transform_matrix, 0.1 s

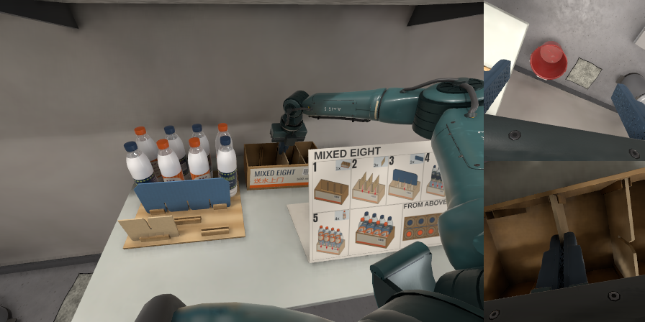R 579 -377 114, 25 -7 -97, -29 -96 -1, 2. L 272 396 329, 0 0 -100, 0 100 0, 110. Base. Head -21 39. Camera 109 -31 515, 73 -28 -63, -36 -93 0
right matrix: 0.923 -0.291 0.250 0.579 -0.283 -0.957 -0.071 -0.377 0.260 -0.006 -0.966 0.114; gripper: 0.002
left matrix: -1.000 0.000 0.000 0.272 0.000 1.000 0.000 0.396 0.000 0.000 -1.000 0.329; gripper: 0.110
base: 0.000 0.000 0.000
head: -0.370 0.676

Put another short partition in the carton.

right matrix: 0.922 -0.292 0.253 0.579 -0.283 -0.956 -0.070 -0.377 0.262 -0.007 -0.965 0.100; gripper: 0.000
